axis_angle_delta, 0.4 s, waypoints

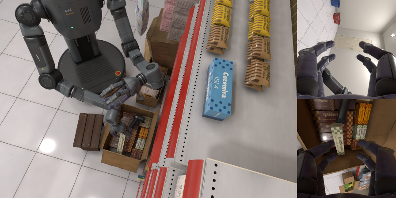R 703 -45 313, 27 11 -96, 67 70 27, 66, tips 22 -43 176, 22 43 176, -22 42 176, -22 -42 176. L 658 -78 877, 9 -99 -12, 11 -11 99, 68, tips 22 44 176, 22 -43 176, -22 -43 176, -22 43 176. Camera 1028 -144 1715, -31 27 -91, 50 86 8

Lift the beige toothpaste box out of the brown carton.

right position: 0.0 0.0 -1.0; gripper: 6.6; thumb: 0.0 -0.1 0.0; index: 0.0 0.0 0.0; middle: 0.0 0.0 0.0; ring: 0.0 0.0 0.0
left position: 0.0 -0.1 -1.1; gripper: 6.8; thumb: 0.0 -0.1 -0.1; index: 0.0 0.0 0.0; middle: 0.0 0.0 0.0; ring: 0.0 0.0 0.0
